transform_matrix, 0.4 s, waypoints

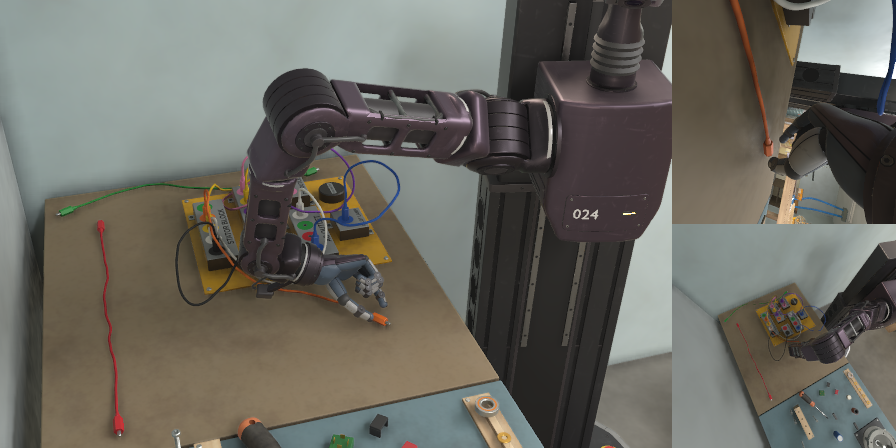R 133 -334 21, 45 65 -62, -80 60 5, 13, tips 12 21 104, 13 58 105, 5 37 62, -8 34 55, -18 33 50. Base. Camera 1135 -398 829, -84 1 -55, 1 100 -1
matrix: -0.402 -0.797 0.450 0.133 -0.469 0.602 0.647 -0.334 -0.787 0.049 -0.616 0.021; gripper: 0.013; thumb: 0.012 0.021 0.104; index: 0.013 0.058 0.105; middle: 0.005 0.037 0.062; ring: -0.008 0.034 0.055; little: -0.018 0.033 0.050
base: 0.000 0.000 0.000

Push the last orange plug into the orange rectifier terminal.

matrix: -0.397 -0.804 0.443 0.133 -0.472 0.593 0.652 -0.335 -0.787 0.050 -0.615 0.004; index: 0.012 0.058 0.105; ring: -0.008 0.033 0.054; little: -0.017 0.033 0.050
